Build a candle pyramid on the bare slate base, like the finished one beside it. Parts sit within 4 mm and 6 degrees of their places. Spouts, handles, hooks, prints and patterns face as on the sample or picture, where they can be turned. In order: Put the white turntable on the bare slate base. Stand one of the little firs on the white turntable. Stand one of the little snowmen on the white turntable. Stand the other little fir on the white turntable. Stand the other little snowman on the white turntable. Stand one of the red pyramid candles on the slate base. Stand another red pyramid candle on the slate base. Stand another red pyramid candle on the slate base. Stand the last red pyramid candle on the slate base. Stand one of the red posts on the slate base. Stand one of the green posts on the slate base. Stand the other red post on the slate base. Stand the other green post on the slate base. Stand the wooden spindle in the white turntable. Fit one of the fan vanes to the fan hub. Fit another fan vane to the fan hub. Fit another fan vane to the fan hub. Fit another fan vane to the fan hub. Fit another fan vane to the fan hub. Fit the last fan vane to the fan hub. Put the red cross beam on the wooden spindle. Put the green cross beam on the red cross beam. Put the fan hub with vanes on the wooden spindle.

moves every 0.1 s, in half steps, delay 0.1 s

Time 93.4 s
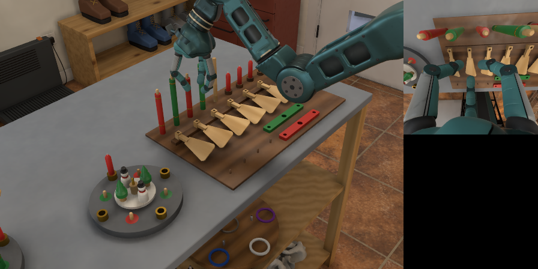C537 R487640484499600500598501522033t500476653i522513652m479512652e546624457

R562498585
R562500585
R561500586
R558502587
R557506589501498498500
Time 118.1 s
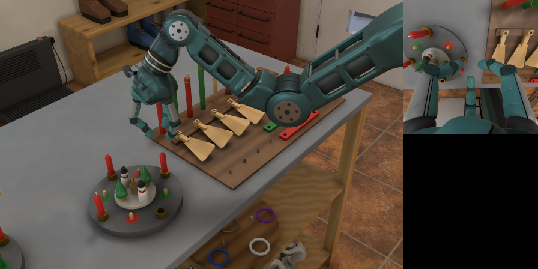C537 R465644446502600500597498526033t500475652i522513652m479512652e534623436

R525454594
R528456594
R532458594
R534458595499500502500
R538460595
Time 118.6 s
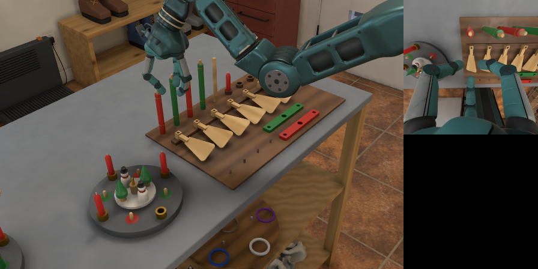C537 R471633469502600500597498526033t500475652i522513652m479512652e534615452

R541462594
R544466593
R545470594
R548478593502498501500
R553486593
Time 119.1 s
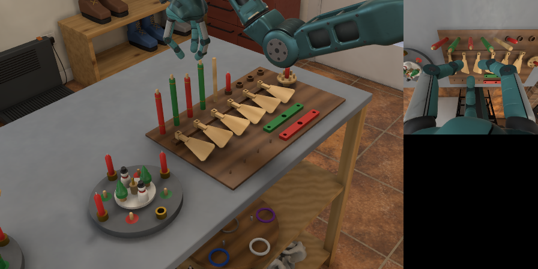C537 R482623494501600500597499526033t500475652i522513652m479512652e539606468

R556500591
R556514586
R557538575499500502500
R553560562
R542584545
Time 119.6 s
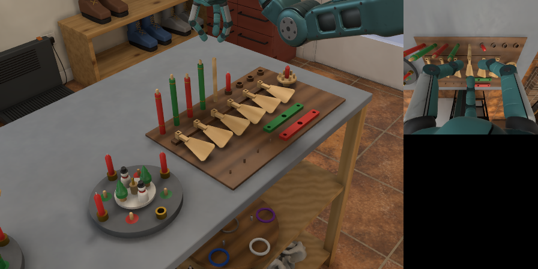C537 R497623518500600500596500527033t500475652i522513652m479512652e549602481

R531596527
R519600515
R512592507
R505572503
R502548501
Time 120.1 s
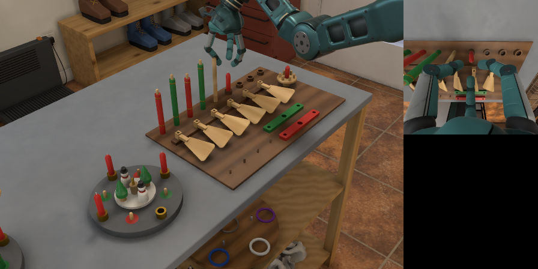C537 R506647527500600499596500527033t500475652i522513652m479512652e557612480

R500524500
hold
hold
hold
hold
R500514500t500504500i496497500m504498500
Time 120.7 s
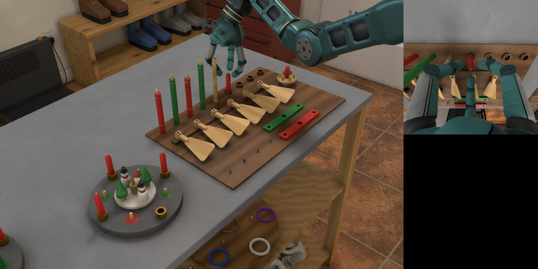C537 R507655528500600500596500527033t500475652i522513652m479512652e558614478

R500526500
R501524498t500504500i496497500m504498500
R500516500t500504500i495497500m504497500
R500508500t500504500m504497500
Rt500504500i495497500m504497500
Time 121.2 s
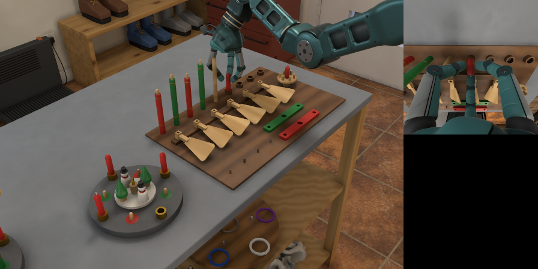C537 R507660528500600500596500527021t500481652i516509653m483510653e558615478

Rt500504500i495497500m505497500
Rt500504501i495497500m505497500
Rt500504501i495497500m505497500
R500498500t500501500i498499499m502499499
R500484500t500508495i488493493m511493493
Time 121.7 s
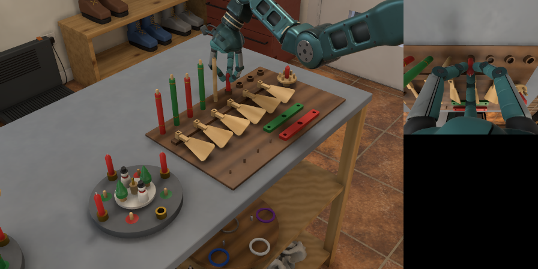C537 R507660528500600500596500527011t500485653i512507654m488507653e558615478

R500468500t500516490i479488485m521488485
R498444499t500521487i474485480m526485480
R499426497
R497408492502502501500t500519489m525486482
R494400481504506502500
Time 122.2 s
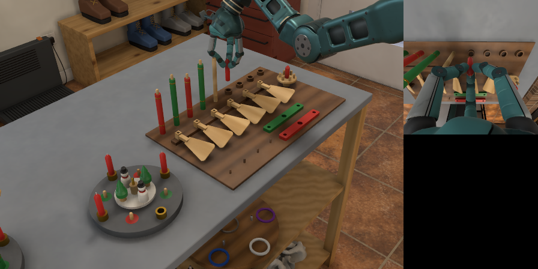C537 R507647527500600500596500527007t500487652i510506652m490506652e557613479

R489402465504508505500
R486412450504510505500
R480430431505514507500
R472448415506516510500
R469468405505514512500
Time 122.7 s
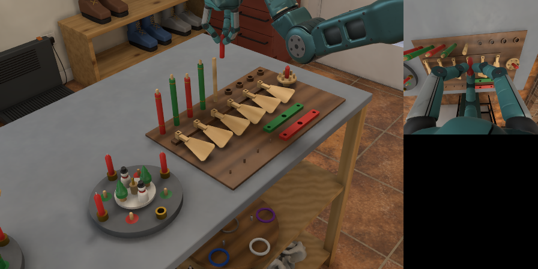C537 R503625517495600505598504519007t500487652i510506652m490506652e553612477

R469484400505512512500
R470498398503510511500
R470508398502508510500
R469514400498506508500
R467518399496502507500
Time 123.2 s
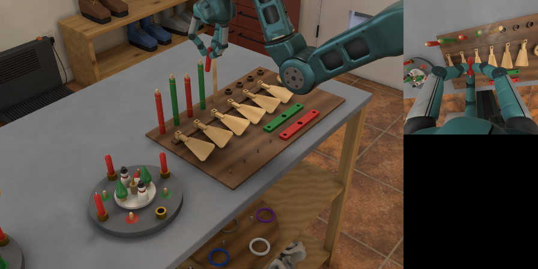C537 R495621490485598511599514508007t500487652i510506652m490506652e547622461

R468522402497498505500
R468526402498496504500
R470528403496494503500
R469530405495494502500
R469532405494492499500
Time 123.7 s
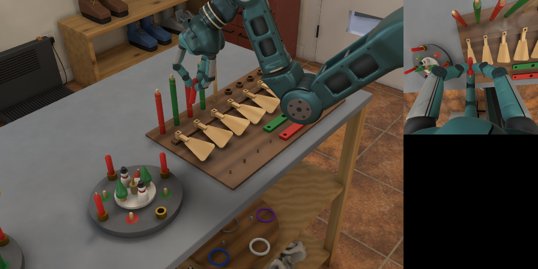C537 R485628460481598507598518510007t500487652i510506652m490506652e545630444

R469534405496488495500
R469534405497486496500
R469536405497486494500
R469536405497484492500
R468536406497482492500
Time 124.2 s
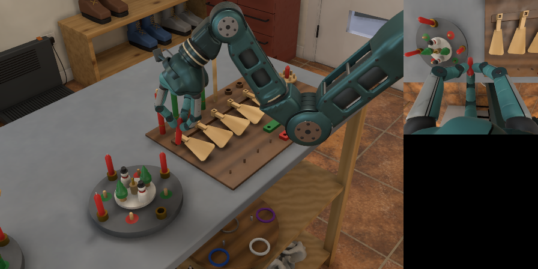C537 R476638434485599502597514520007t500487652i510506652m490506652e544633430

R468536406498480490500
R468538406499480488500
R471538410499480488500
R473536418499482488500
R480528440500486491500
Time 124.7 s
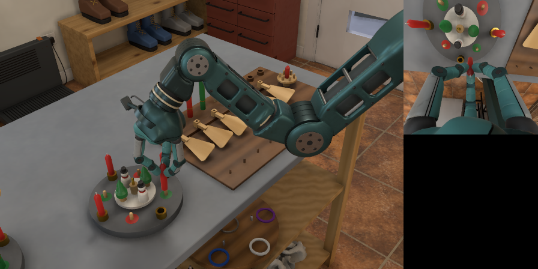C537 R468648409496600500593504538007t500487652i510506652m490506652e540631418

R487522464501490494500
R495514484
R498506495
R500502500
hold
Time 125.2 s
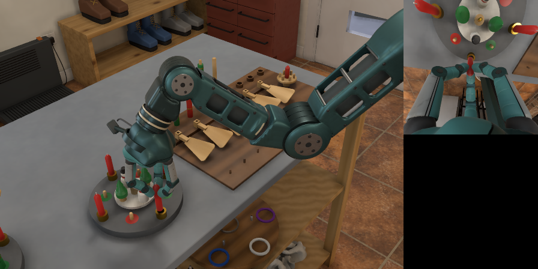C537 R466652402500600500590500543007t500487652i510506652m490506652e538629414

R502502501
hold
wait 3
R502502501
R504504502501500503500
R504506502
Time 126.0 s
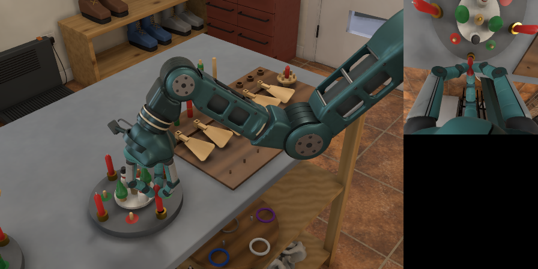C537 R466653402500600500590500543007t500487652i510506652m490506652e538629414

R502508501502500501500
R500510500
R500512500
R500508500t500520488i476485481m524486482
hold
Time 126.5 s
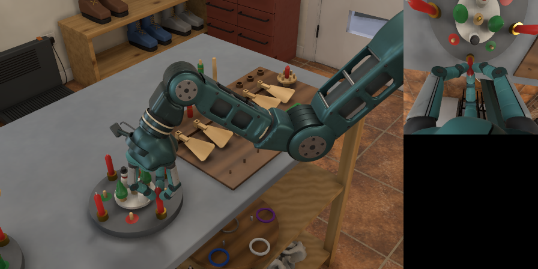C537 R466655403498600501590501543007t500487652i510506652m490506652e540630414

hold
R500512500
R502520501
R503524499501500498500
R502524501
R502518501499500497500
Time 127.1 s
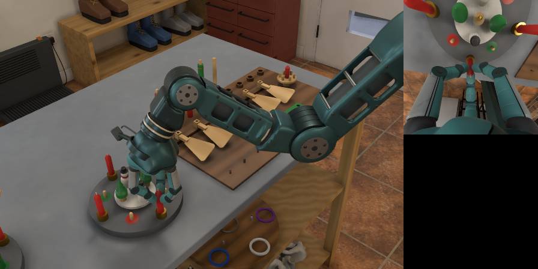C537 R466657403498600501590501543007t500487651i510506652m490506652e541631414

Ri476485482m523486483
R502510501
R500504500501500498500
hold
R502504501500500500500
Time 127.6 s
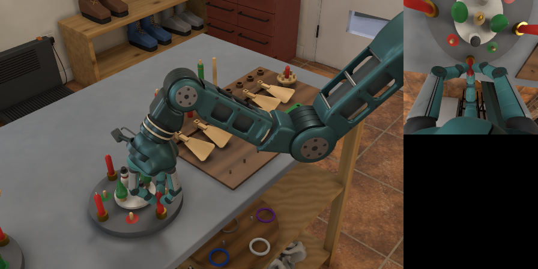C537 R466658403499600501590501543007t500487651i510506652m490506651e541631414

hold
hold
hold
R500500500500500500500
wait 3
Rt500512493i485490490m515491491
Rt500502499i497498499m503498499
Rt500499500i501500500m499500500
Rt500499500i501501500m499501500
Rt500499499i501501499m499501499
Rt500498499i502501499m498501499
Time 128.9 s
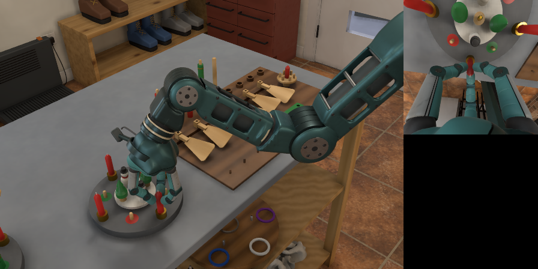C537 R466658403498600501590501543012t500485652i512507652m488507652e541631414

Rt500492500i508505500m492504500
Rt500488501i511506501m490506501
Rt500492501i509505501
Rt500497501
Ri501501500
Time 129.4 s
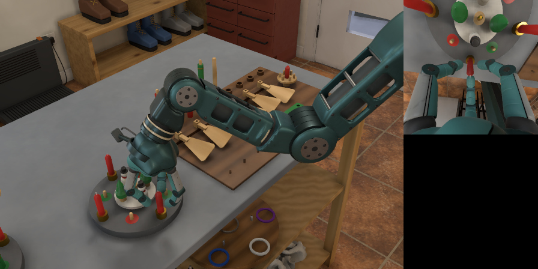C537 R466658403499600501590501543033t500474652i521512652m479512652e541631414

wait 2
R500498500
R500488500e500488500
R500470500e500470500
R500456500e498458499
R500448500e496454500
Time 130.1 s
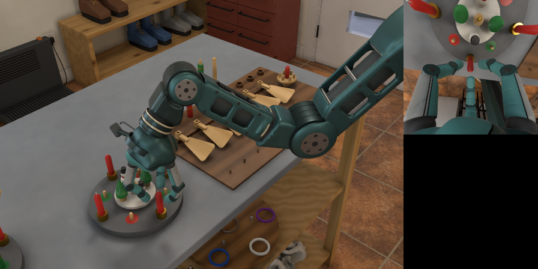C537 R466653403498600501590501543035t500474653i522513653m477513653e541628414

R500450500e497456501
R500456500e500458500
R502460501e500460500
R502462501e500460500
R500462500e500460500
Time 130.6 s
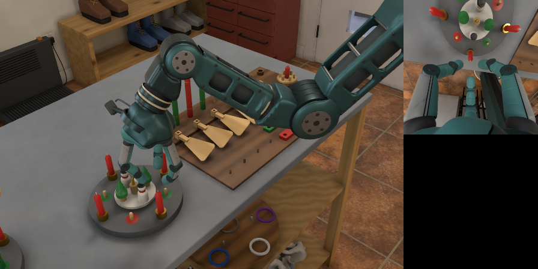C537 R466642403498600501590501543035t500474653i522513653m477513653e540617414

R500468500e503462499
R500482500e504474500
hold
hold
hold
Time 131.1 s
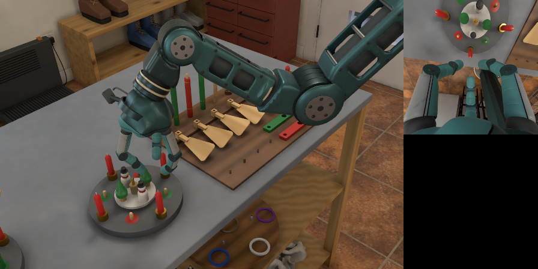C537 R466636403499600501590501543035t500474653i522513653m477513653e541609414

hold
R500490509
R501482523
R502482551
R503488576500502500500
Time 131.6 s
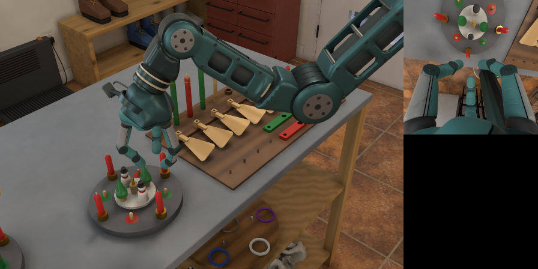C537 R466634405498600501590501543035t500474653i522513653m477513653e540609415

R502492594
R503496601498502499500
R502498603
R500500604501502498500
R498500603
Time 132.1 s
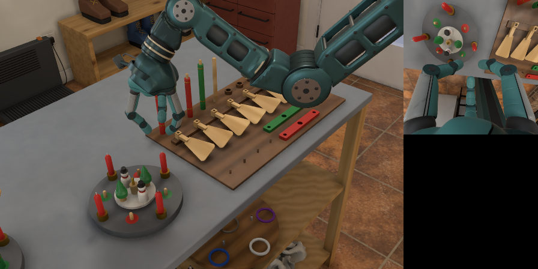C537 R467632432499600500591501541035t500474653i522513653m477513653e540608427

R496502602500502500500
R496504602
R493506603500500500500
R489508603
R484510600500498500500
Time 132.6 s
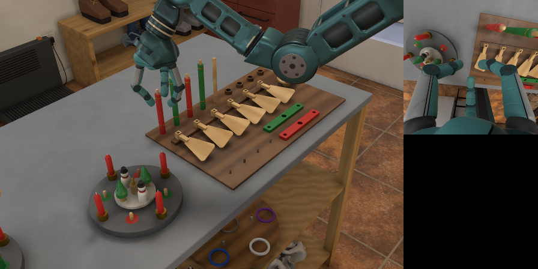C537 R466633460499600500591501541035t500474653i522513653m477513653e538603442

R478516590500496500500
R475522577
R479526552500498500500
R486526527
R494516508
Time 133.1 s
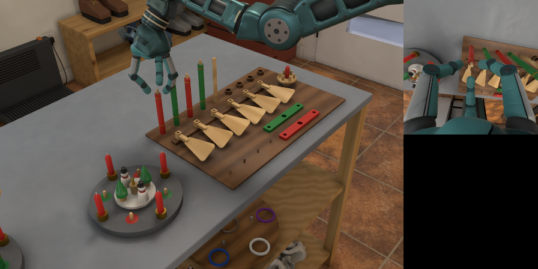C537 R460638480500600499590500543035t500474653i522513653m477513653e533590454

hold
hold
hold
hold
R500514500t500505500i495497500m505497500
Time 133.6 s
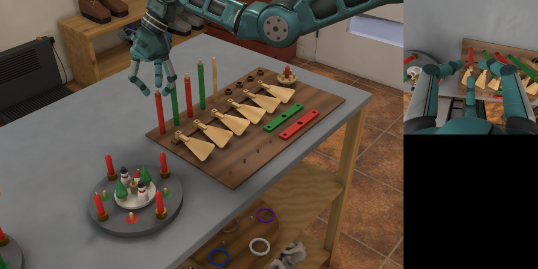C537 R460640480500600500591500543035t500474653i522513653m477513653e533589455

R501528498500498500500
R501526498t500505500
R500516500t500505500i495497500m505497500
R500508500t500505500i495497500m505497500
Rt500505500i495497500m505497500
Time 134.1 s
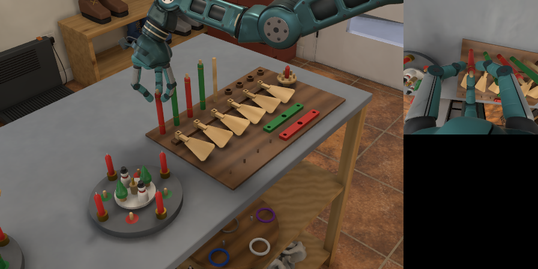C537 R460645480500600500590500543021t500481653i516509653m483510653e533590455

R500500500t500505500i495497500m505497500
Rt500505500i495497500m505497500
Rt500504498i494496497m506496497
R500498500t500514492i482489488m518489488
R500488500t500523485i471484477m529484477
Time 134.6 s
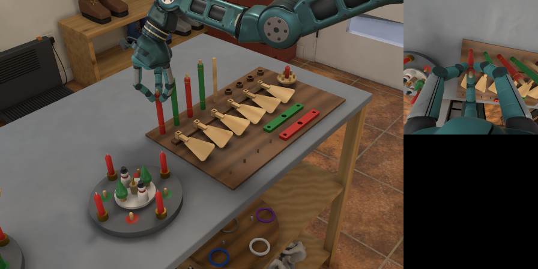C537 R460645480500600500590500543012t500486653i513507654m487507654e533590455

R499474497t500525484i469482474m531482474
R498462487
R494458472
R488468446
R483480421
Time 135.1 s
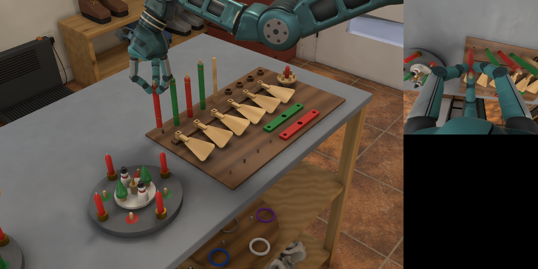C537 R459637476499600500590501543009t500487652i511506652m488507652e533590453

R481488407
R481490404
R481494404
R479494407
R480498413
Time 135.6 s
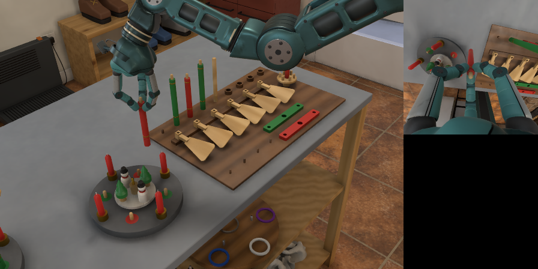C537 R454634451500600500590500543009t500487652i511506652m488507652e530594441

R483502421
R490510443
R493514467
R496510486
R499506497
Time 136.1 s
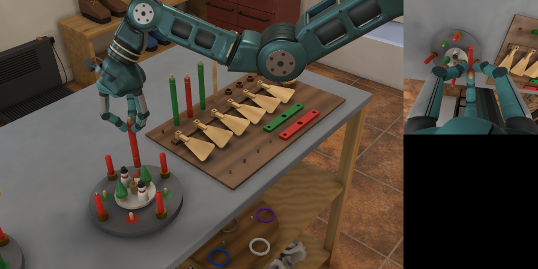C537 R450636435500600500590500543009t500487652i511506652m488507652e529595431

hold
R502502501
R500500500
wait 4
R500500500
R497502501499500497500
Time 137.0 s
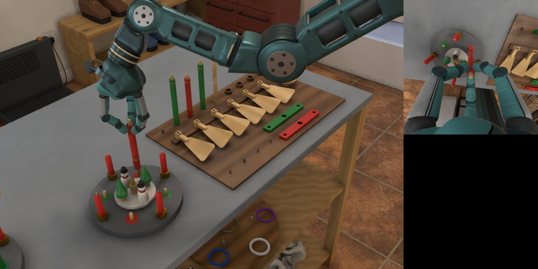C537 R450636435500600500590500543009t500487652i511506652m488507652e529596431

R497504501
R500506500
R502510501
R500512500
hold
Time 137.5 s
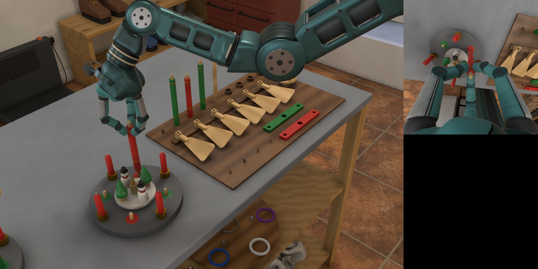C537 R450638435501600499590499543009t500487652i511506652m488507652e528595431

hold
R502512501
R502520501498500499500
R503526499
R503528499499500497500
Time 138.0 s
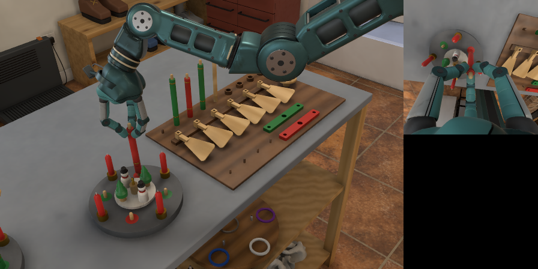C537 R449640435501600499590500543009t500487651i511506652m489507652e528595432

R503534499
R503534499500500496500
R504530500
R503520499
R502510501500500500500t500523486i470484476
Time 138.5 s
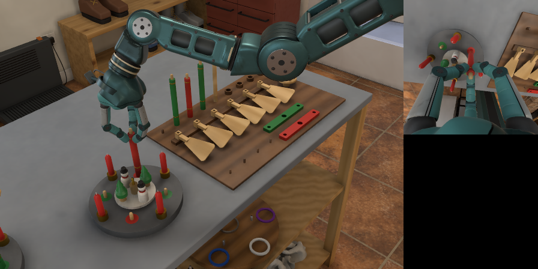C537 R450643435501600499590499543009t500488651i511506652m488507652e528595431

R500502500
R500500500500500500500
hold
hold
Rt500518490i476487483m524486482
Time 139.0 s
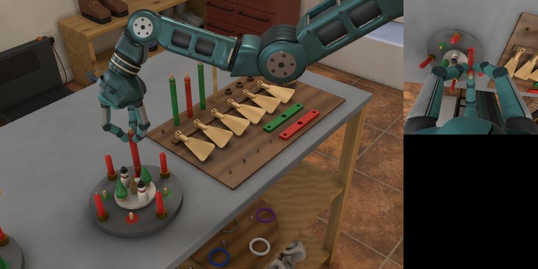C537 R450642435501600499590500543009t500487651i511506652m488507652e529596431

Rt500506497i491495495m509495495
Rt500499500i501500500m499500500
Rt500499500
Rt500499500i501501500m499501500
Rt500498500i501501500m499501500
Rt500494500i505503500m495503500
Rt500489500i510506500m491505500
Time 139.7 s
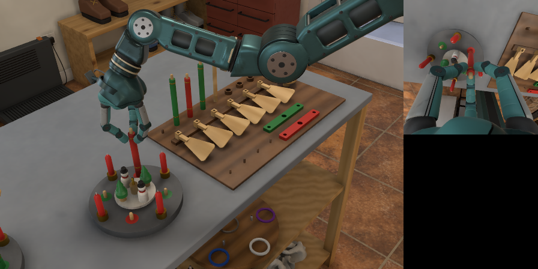C537 R450643435501600499590500543016t500484652i514508652m486508653e529596431

Rt500491500i508505500
Rm495503500
hold
hold
R500496500
R500484500
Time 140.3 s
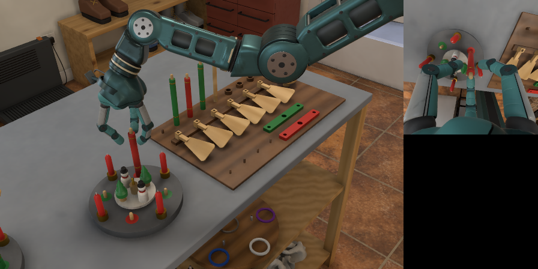C537 R450643435501600499590500543035t500474652i522513652m478513652e529596431

R499468502
R502452505
R509446514500502500500
R523454542500506500500
R539466572500510500500
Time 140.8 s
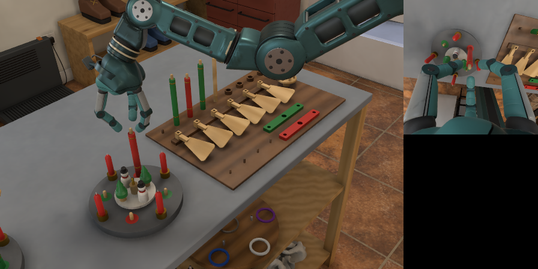C537 R450635436501600499590500543035t500474652i522513652m477513652e528594432

R549478591500512500500
R549488596501514498500
R546496597501516498500
R544502596500514500500
R538504599502514501500
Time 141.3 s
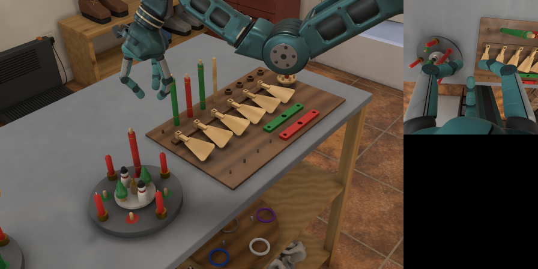C537 R462628459500600499595500532035t500474652i522513652m477513652e534598443

R533508601503514499500
R523516598501514498500
R511524587500512500500
R501528559502508501500
R495528531
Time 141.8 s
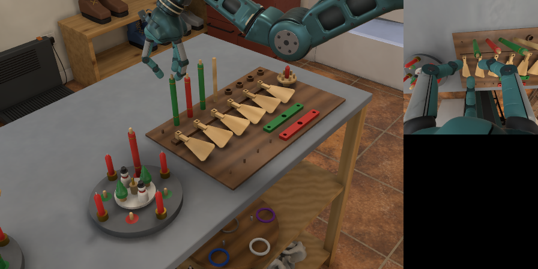C537 R470631485500600499598500520035t500474652i522513652m477513652e539596455

R494518511
hold
R501500498
hold
hold
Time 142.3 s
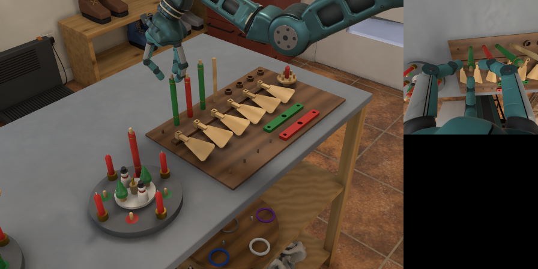C537 R469635489500600500598500518035t500474652i522513652m477513652e539595457

hold
R500514500t500502500i498499500m502499500
R500526500t500504500i496498500m504498500
R500524500m504498500
R500516500t500504500i496498500m504497500
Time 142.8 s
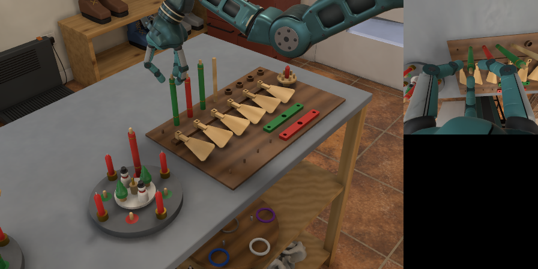C537 R469637489500600500598500518033t500475652i522512652m478513652e540596456

Rt500504500i496498500m504497500
Rt500504500i496498500m504497500
Rt500504501i496498500m505497500
Rt500504501i496497500m505497500
Rt500504500i496497500m505497500
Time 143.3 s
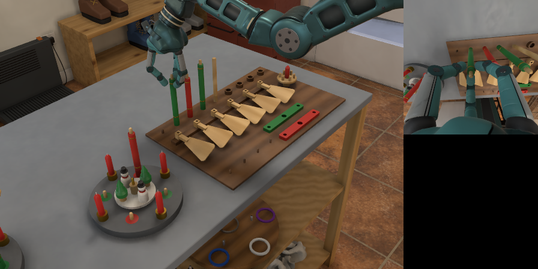C537 R469640489500600500598500518019t500482652i515509652m485509653e540597456

R502498501t500506500i496497500m505497500
R500484500t500505498i494497497m506497497
R499470497t500514492i482490488m518490488
R491458482t500523486i471484478m528484477
R481456463t500525484i469482475m531482474
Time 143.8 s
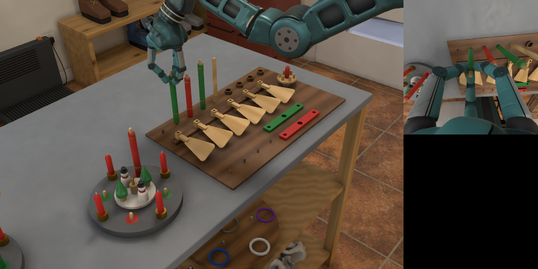C537 R469638489500600500598500518012t500486653i513507653m488507653e540596456

R469460439
R460464418
R454468408498498499500
R452470407
R454472408
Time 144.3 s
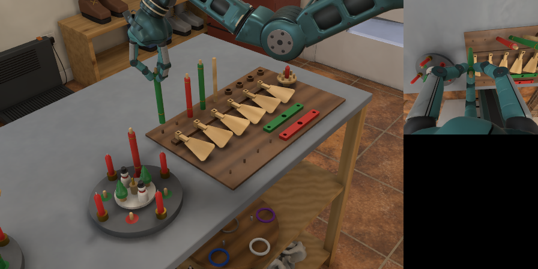C537 R460626472500600500598500519009t500487652i512507652m490506652e533594449

R454474408
R455476406
R453478405
R453482405
R453488405
